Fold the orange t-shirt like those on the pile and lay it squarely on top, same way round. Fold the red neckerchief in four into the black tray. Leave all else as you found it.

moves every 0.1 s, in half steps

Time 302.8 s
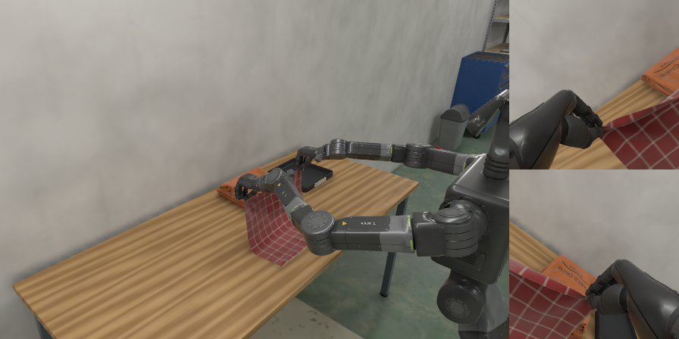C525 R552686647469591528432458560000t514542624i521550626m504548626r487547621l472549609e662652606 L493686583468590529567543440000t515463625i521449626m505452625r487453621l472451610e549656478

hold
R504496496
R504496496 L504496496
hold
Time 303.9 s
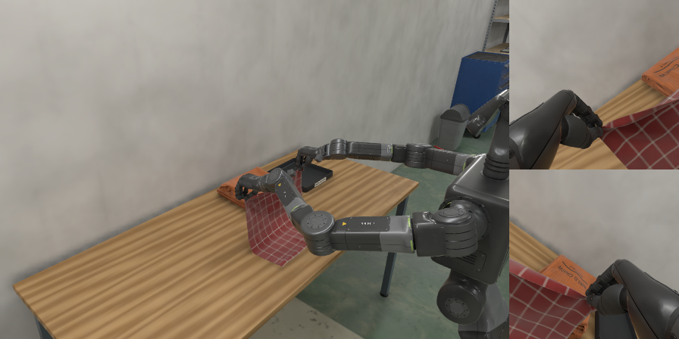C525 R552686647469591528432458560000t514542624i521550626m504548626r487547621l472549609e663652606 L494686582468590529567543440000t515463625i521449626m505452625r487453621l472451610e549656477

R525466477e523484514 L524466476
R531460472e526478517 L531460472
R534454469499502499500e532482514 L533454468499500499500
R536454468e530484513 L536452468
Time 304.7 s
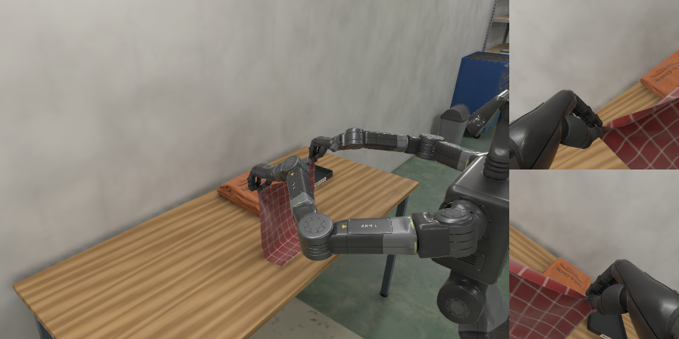C525 R565669636469591528432459561000t514542624i521550626m504548626r487547621l472549609e675645612 L507669571470591527568541439000t515463625i521449626m505452625r487453621l472451610e544650464

R534448469499500499500 L533448468
R534448469 L534448469
R534446469499500499500 L533448471499500499500
R534448469 L533448471
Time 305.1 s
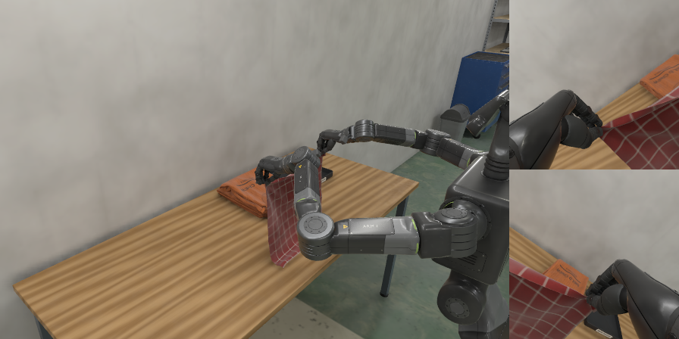C525 R571659630470591527432460562000t514542624i521550626m504548626r487547621l472549609e680641614 L513659565470592527568540439000t515463625i521449626m505452625r487453621l472451610e543646460

R534448469e518470505 L534448469
R534450469499500499500 L536448468499500499500e496474487
R536450468 L536450468e497472484
R536452465499500499500 L537452467
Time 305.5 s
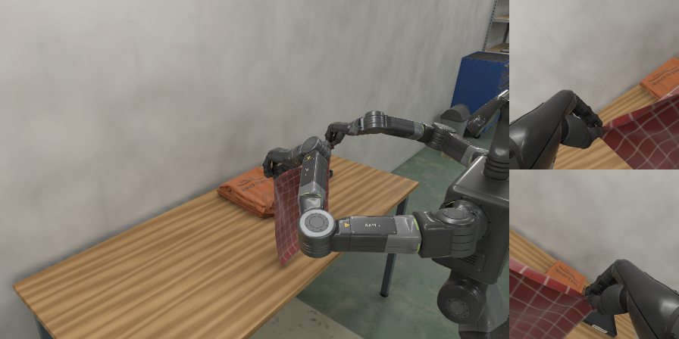C525 R578649624470592526432460562000t514542624i521550626m504548626r487547621l472549609e684635615 L520649559471592526569539439000t515463625i521449626m505452625r487453621l472451610e542641456

R539458465 L539458465499500499500
R540456464499500499500 L539456462
R543458461497500497500 L542458463497500497500
R545464460 L545466460
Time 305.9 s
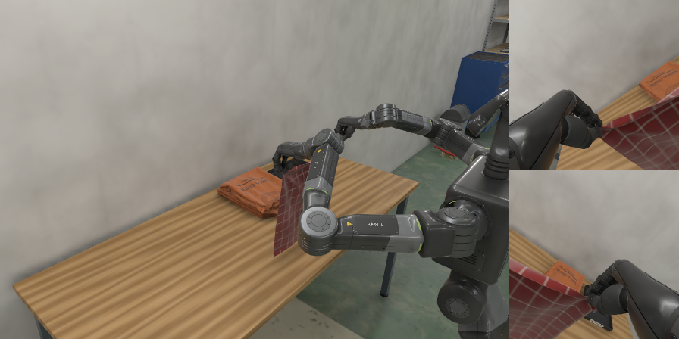C525 R586641617471592526432461562000t514542624i521550626m504548626r487547621l472549609e688631615 L528641552472592526569538439000t515463625i521449626m505452625r487453621l472451610e542637453

R546476459 L546476459
R546488459500500497500 L546488459499500499500
R546496459499500496500 L546496459496500498500e500488479
R543498458 L545496460497500497500
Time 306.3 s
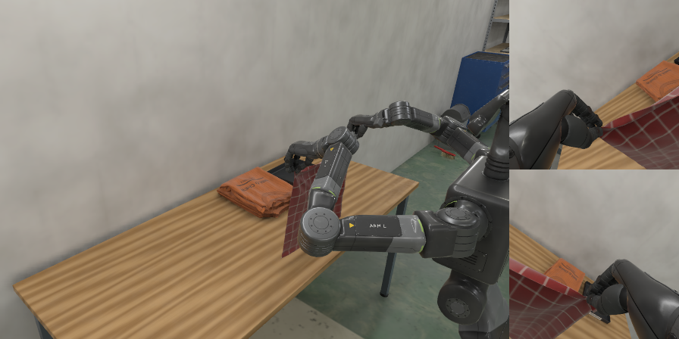C525 R595638608472593525431463562000t514542624i521550626m504548626r487547621l472549609e692629616 L537638544472593524569537438000t515463625i521449626m505452625r487453621l472451610e542635449

R537498467 L537496467
R528498475499500499500 L527498473499500499500
R516498485 L516500485
hold
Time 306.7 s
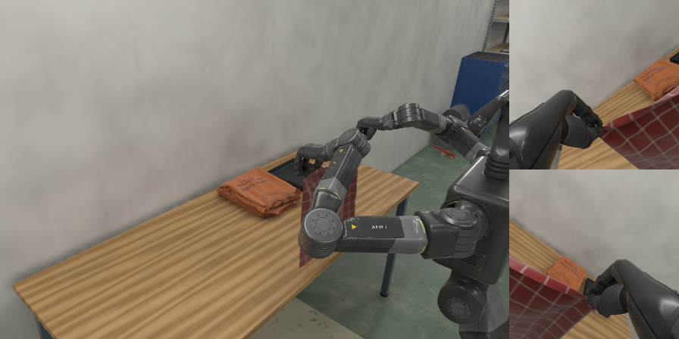C525 R601638603473593524431464563000t514542624i521550626m504548626r487547621l472549609e694629616 L543638538473593524570536438000t515463625i521449626m505452625r487453621l472451610e542635446

L501498499
hold
hold
hold
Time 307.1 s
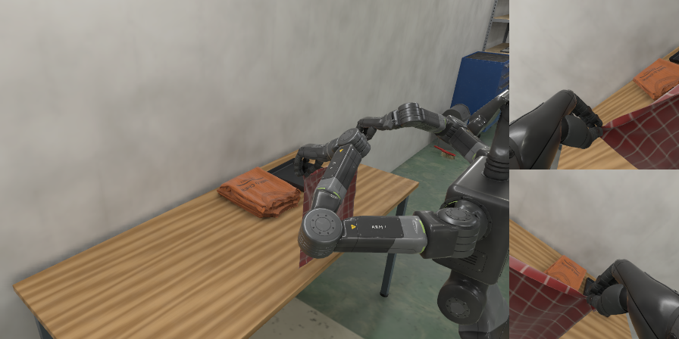C525 R601638603473593524431464563000t514542624i521550626m504548626r487547621l472549609e694629616 L543638538473593523570536438000t515463625i521449626m505452625r487453621l472451610e542635446

hold
hold
hold
hold
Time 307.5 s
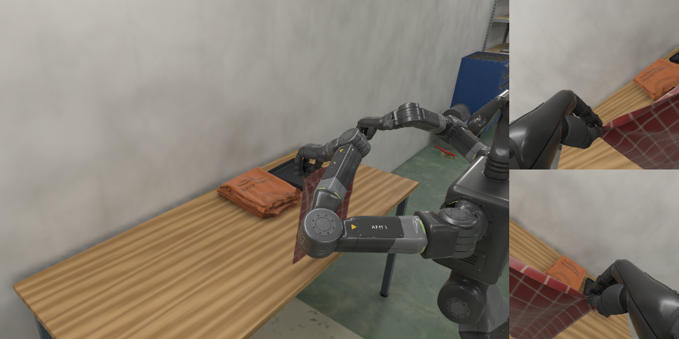C525 R601638603473593524431464563000t514542624i521550626m504548626r487547621l472549609e694629616 L543638538473593524570536438000t515463625i521449626m505452625r487453621l472451610e542634446

hold
hold
hold
hold
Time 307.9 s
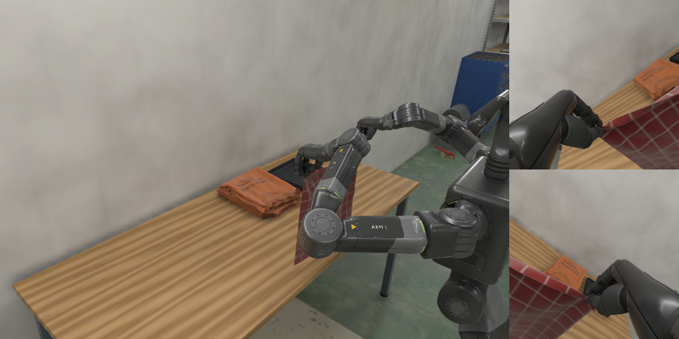C525 R601638603473593524431464563000t514542624i521550626m504548626r487547621l472549609e694629616 L543638538473593524570536438000t515463625i521449626m505452625r487453621l472451610e542634446

hold
hold
hold
hold
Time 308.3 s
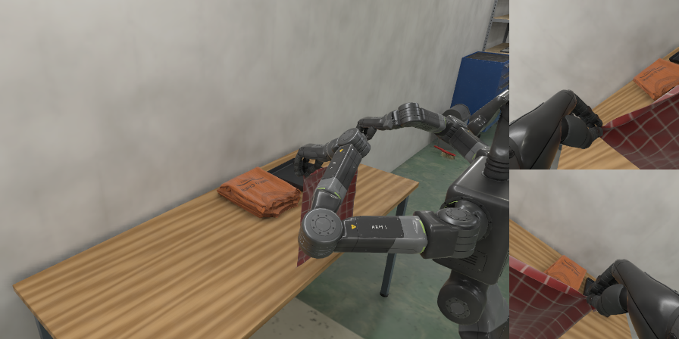C525 R601638603473593524431464563000t514542624i521550626m504548626r487547621l472549609e694629616 L543638538473593524570536438000t515463625i521449626m505452625r487453621l472451610e542634446

hold
R499508501 L499506501
R496518504499498499500 L496518504499500499500
R488530511 L488530511
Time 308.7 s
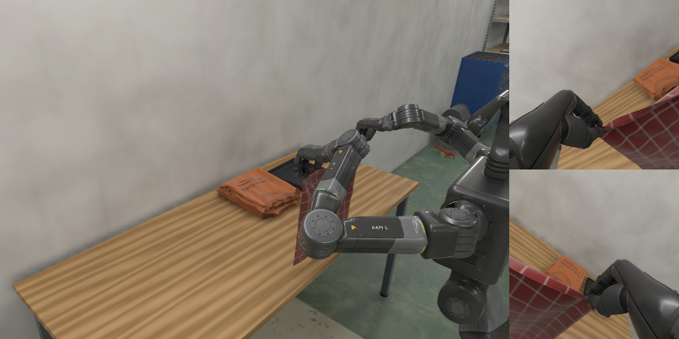C525 R600640604474593524431464563000t514542624i521550626m504548626r487547621l472549609e694630616 L542640539474594523570535438000t515463625i521449626m505452625r487453621l472451610e542635446

R484536515497498497500e501510501 L485534516499500499500
R476536521e494514500 L478536523499500499500
R472532525499500499500e490518501 L473534524499500499500
R467530527e487518501 L469530528499500499500
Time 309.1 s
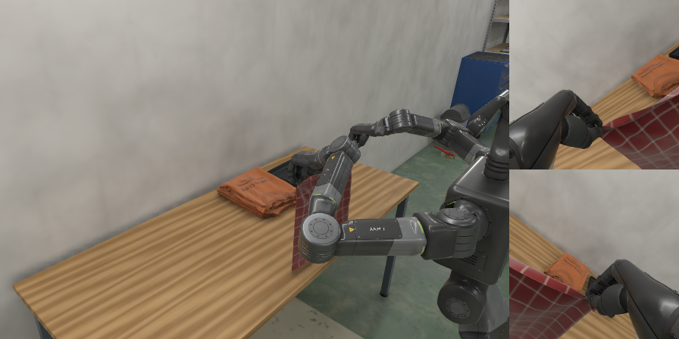C525 R596648608475594522429467563000t514542624i521550626m504548626r487547621l472549609e693633616 L538647543475594522570533437000t515463625i521449626m505452625r487453621l472451610e542639447

R466528531499500499500 L466528531499500499500
R467528529 L466526531
R467532529 L469532528
R469532528499500501500 L469532528500500500500
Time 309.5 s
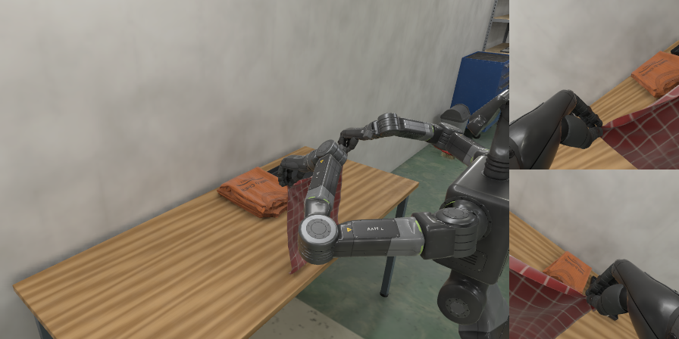C525 R588654614476595521429468563000t514542624i521550626m504548626r487547621l472549609e690636616 L530654550476595521571532437000t515463625i521449626m505452625r487453621l472451610e542642451

R470532527 L470532527
R472534528 L470534527499500499500
R470534527500500500500 L470534527
R470534527 L470536527
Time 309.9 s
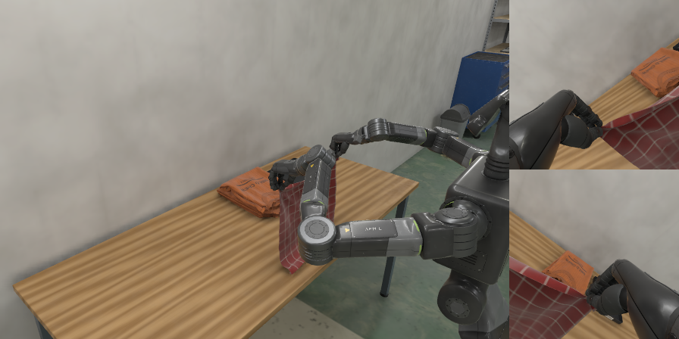C525 R582661620476595521429468563000t514542624i521550626m504548626r487547621l472549609e686640615 L524661555477595520571531436000t515463625i521449626m505452625r487453621l472451610e542646454

R472536525499500499500 L472536525e502510517
R472536525e478510496 L472536525500500500500
R472536525 L473536524
R472536525 L475536526
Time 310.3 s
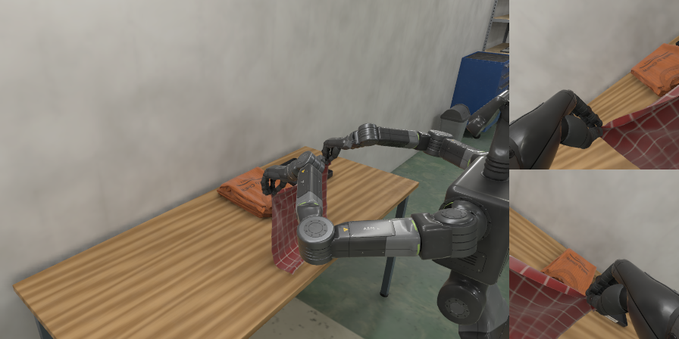C525 R576669626477595520429470563000t514542624i521550626m504548626r487547621l472549609e682643614 L518669561477595520571530436000t515463625i521449626m505452625r487453621l472451610e543648458

R473540524500500500500 L473538524500500500500
R473540524 L473540524
R475538523499500499500 L473540524500500497500
R475540523 L475540523
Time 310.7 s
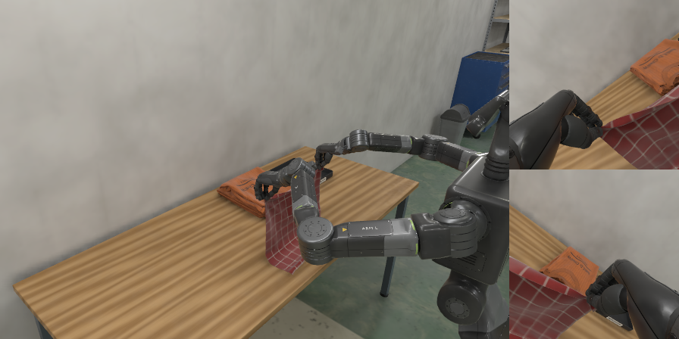C525 R570678631478596519429471563000t514542624i521550626m504548626r487547621l472549609e677646613 L512678566478596519571529436000t515463625i521449626m505452625r487453621l472451610e544651462

R475538523 L475540523
R476542521 L476540521
R478542520 L478542520
R479542519e477514489 L479542519
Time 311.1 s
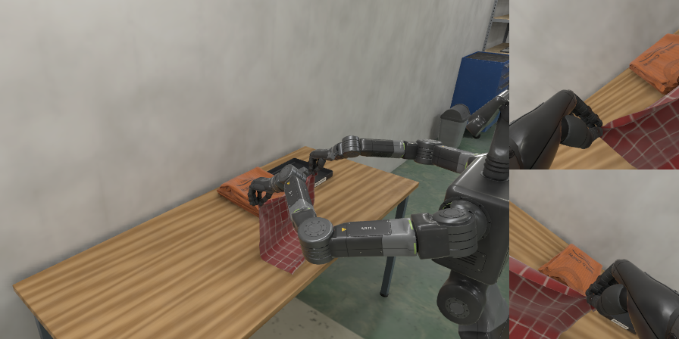C525 R565687636478596519428471564000t514542624i521550626m504548626r487547621l472549609e673650611 L507686571479596519571529436000t515463625i521449626m505452625r487453621l472451610e546655467

R481540517e477512489 L481540517
R485530513e478510490 L485532513
R490522509e482510492 L491524508
R496510504 L496510504
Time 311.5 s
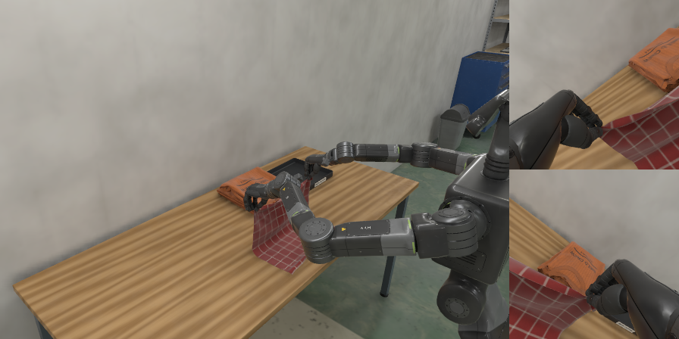C525 R561694639478596519428471564000t514542624i521550626m504548626r487547621l472549609e669652609 L503694574479596519571529436000t515463625i521449626m505452625r487453621l472451610e547657471

hold
hold
hold
hold
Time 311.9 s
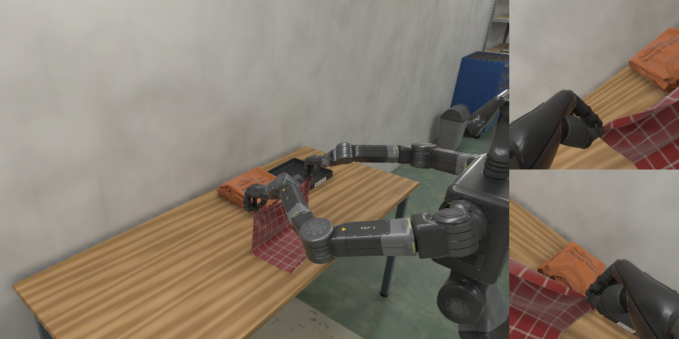C525 R561694639478596519429471564000t514542624i521550626m504549626r487547621l472549609e669653609 L503694574479596520571529436000t515463625i521449626m505452625r487453621l472451610e547658471

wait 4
R503498497 L503498497
R507504496501500501500 L507504493501500501500
R512512492 L516512488501498504500
R519522485504500504500 L524522481503498506500
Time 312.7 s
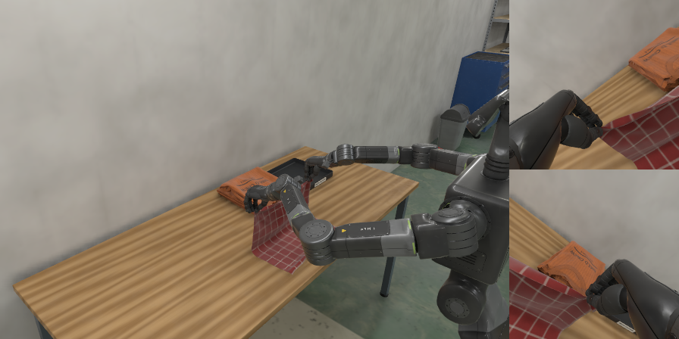C525 R562696638477595520429470563000t514542624i521550626m504549626r487547621l472549609e670654609 L504695573477595520571530437000t515463625i521449626m505452625r487453621l472451610e547659470

R524528481505500506500 L531530478505498506500
R529536482505498506500 L533536473505498506500e502526469
R529536479505498506500 L535538474505498506500
R531538478508498506500 L534538472505498506500
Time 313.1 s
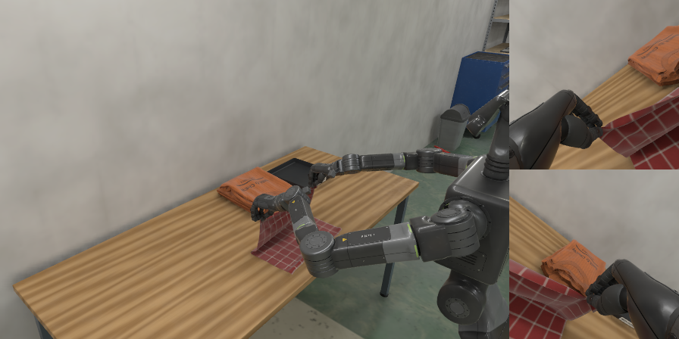C525 R567703635473594523430465562000t514542624i521550626m504548626r487547621l472549609e676659610 L510702569473593523571535439000t515463625i521449626m505452625r487453621l472451610e548664463

R531538475507498507500 L535538474505498506500
R534540475505498506500 L534538472507498507500
R534538475505500506500e531526496 L534540472505498506500
R533538473505500506500 L533540471505498506500
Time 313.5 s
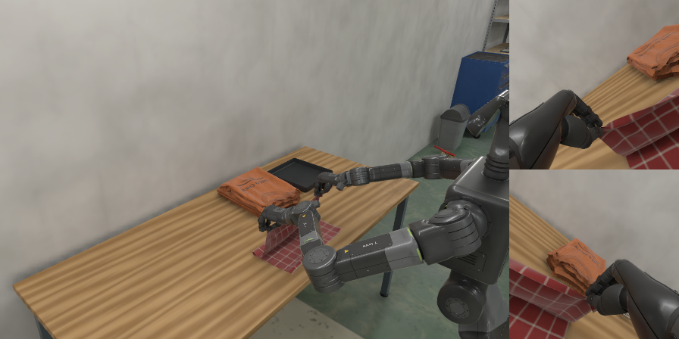C525 R573711630469591527431459559000t514542624i521550626m504548626r487547621l472549609e684665609 L517710564468591526570541441000t515463625i521449626m505452625r487453621l472451610e550671457

R533540473505498506500 L533540471505500506500
R533542473505498506500 L534540472505500506500
R533540473505500506500 L533538473505500506500e514526477
R533540473505500506500 L533540473505498506500e514526477
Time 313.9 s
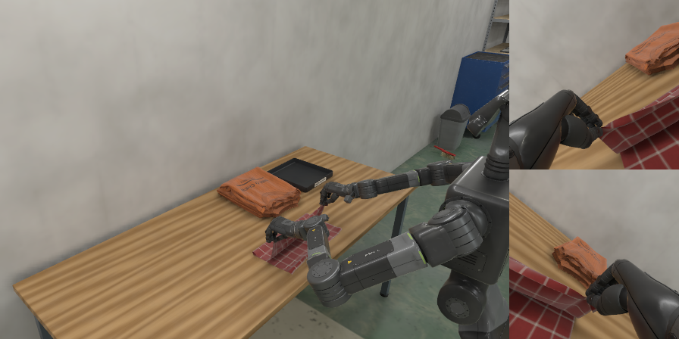C525 R579719625465589530432454557000t514542624i521550626m504549626r487547621l472549609e690672607 L523719558464589529568546443000t515463625i521449626m505452625r487453621l472451610e553677451

R531540475507500507500 L533540473507500507500e517526477
R530542473507500507500 L533542473507500507500
R528540475504500507500 L531540475505500506500
R530544476504500507500 L528544475505500506500
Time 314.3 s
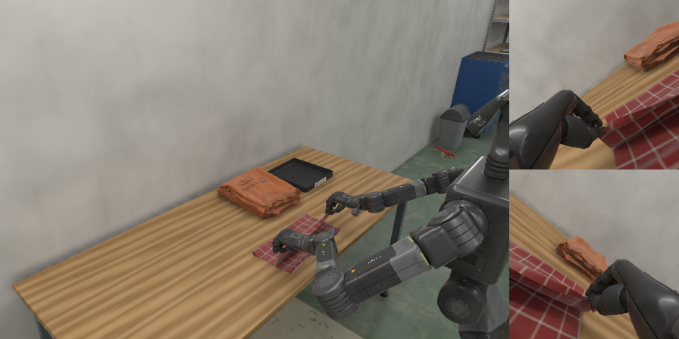C525 R585727620461586533435449555000t514542624i521550626m504549626r487547621l472549609e696678604 L529727553460586533566552445000t515463625i521449626m505452625r487453621l472451610e557683446

R527544479505500506500e518526484 L527544476505500506500
R525546480505500506500e515524484 L524548479504500507500
R521542481504500504500 L522544483504500504500
R516538485504500504500 L518536487504500504500
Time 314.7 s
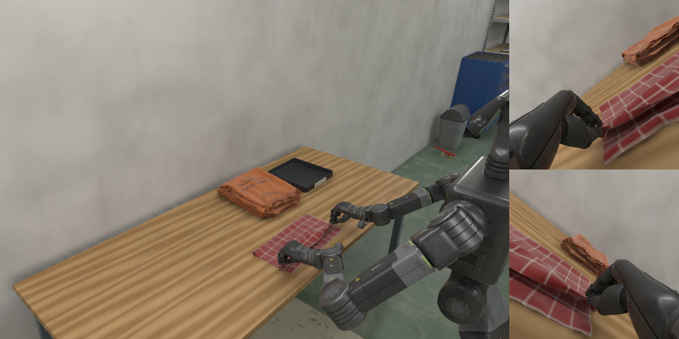C525 R590737617457583536437444554000t514542624i521550626m504549626r487547621l472549609e699683600 L534737550457583536564556447000t515463625i521449626m505452625r487453621l472451610e562689443

R512526489 L512526489
R507514493 L507514493
hold
hold
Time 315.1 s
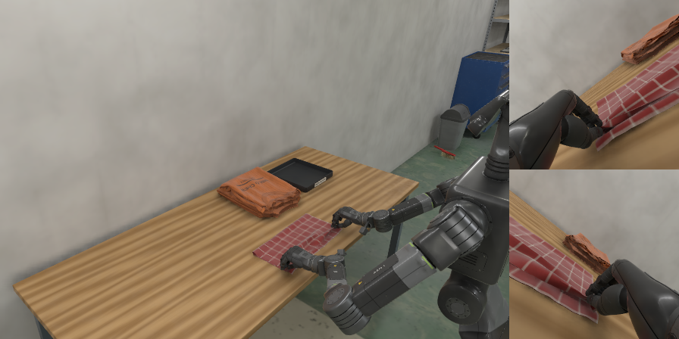C525 R591740616456582537437443553000t514542624i521550626m504549626r487547621l472549609e700686598 L535740548456582536563557448000t515463625i521449626m505452625r487453621l472451610e564691443

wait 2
L499498499
R500498500 L497498500
R499498501
hold
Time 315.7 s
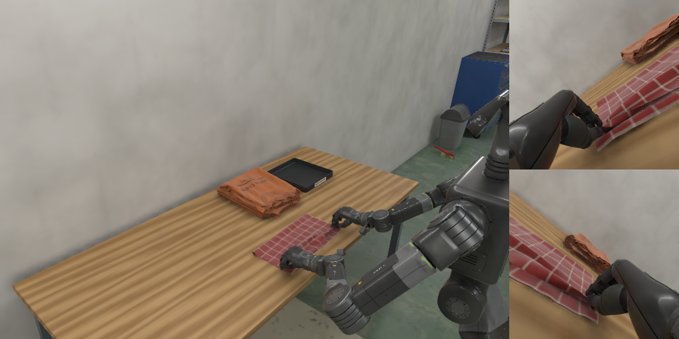C525 R591741616456582537437443553000t514542624i521550626m504549626r487547621l472549609e700686598 L535740548456582536563557448000t515463625i521449626m505452625r487453621l472451610e564691443

hold
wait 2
R507498493 L506498495
R512498489 L512500489
R515498487501498501500 L514500485
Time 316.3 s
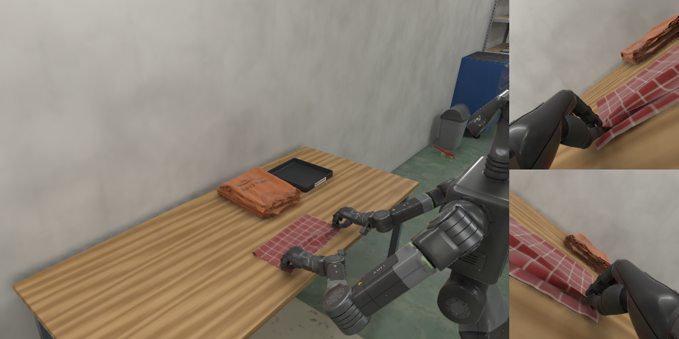C525 R592740615456582537437443553000t514542624i521550626m504549626r487547621l472549609e701686598 L536740548456582536563557447000t515463625i521449626m505452625r487453621l472451610e564691442

R515500487 L514500485e499498490
R515500487 L512498486e498496491
R513498488 L513498488501500501500e500498492
R513498488 L513500488
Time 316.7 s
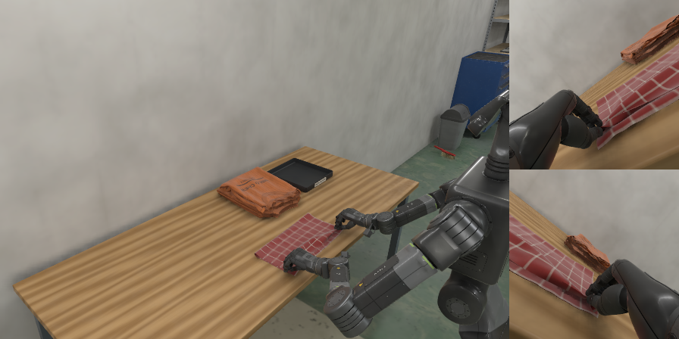C525 R595741613456582537437442552000t514542624i521550626m504549626r487547621l472549609e703686598 L538740545456582537563558448000t515463625i521449626m505452625r487453621l472451610e564690440

R513500488 L513502488
R509500492 L508500490
hold
L501498499
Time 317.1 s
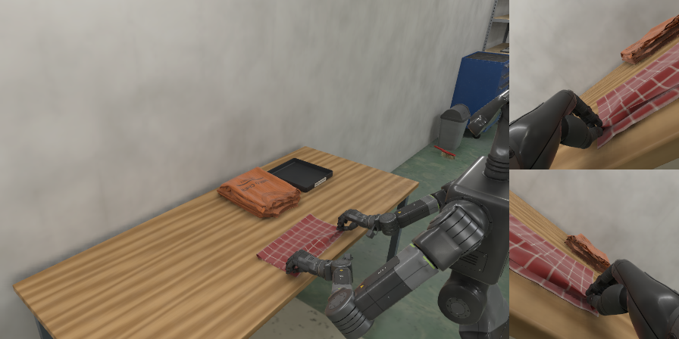C525 R596741611456582537437442552000t514542624i521550626m504549626r487547621l472549609e704686598 L540741544455582537563558448000t515463625i521449626m505452625r487453621l472451610e564691439

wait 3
R500496500t506537479 L500496500t505462480m500510494
R500494500499500499500t505526487i498486494m501494496r500505501l499504501 L500496500499500499500t503472487i498516493m500504496r500496501l499495500
R500494500t502505496i499502498m500508499r499514501l500508501 L497494500t501492496i500499498m499492499r500489501l499489500
R500494500499500499500t501489500i500513501m500514500r500516500l499516501 L497494500499500499500t500507499i499487500m499486500r500485501l500484500
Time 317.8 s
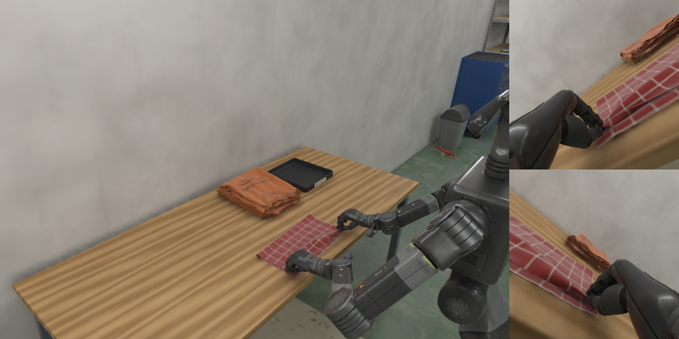C525 R596740611456582537437443553000t513542624i520552626m504550625r487552622l472553610e704686598 L540740544456582536563557447000t515462624i523449626m505449625r487449622l471447610e564690439

R500494500499500499500t502485501i501515501m501513500r501511500l500512500 L499494501499502499500t500510500i499484500m499486500r501489500
R500494500t502483502i501514499m501512500r501508499l501506499 L501494499t500513501i499485499m499488500r500492499
R507496493t500492501i500505499m500506500r500504500l501505499 L506496492500500497500t500506501i500494500m500495500r500495499l501495499
R515498487t500499500m500502500 L514498485i500499500
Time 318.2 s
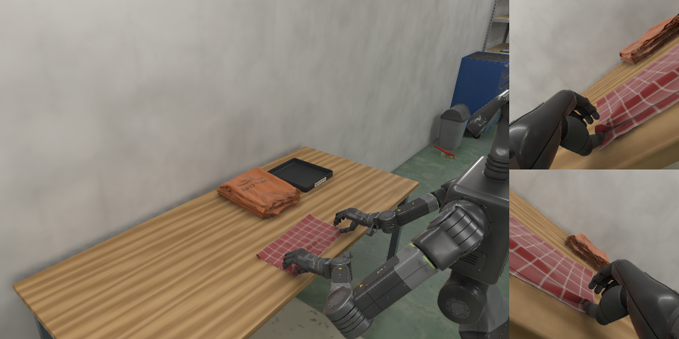C525 R596740611457583536436444553025t515527624i521567625m504566625r488565621l472564609e705685599 L540740543457583536563556447024t515472624i521433625m504434625r487436622l472434609e564690438

R522498483i500498500 L518498481i500502501
R522498483m500499500 L520498480l500499500
R521498484e514494504 L520498480i500501500
R519498483499500499500 L518498481
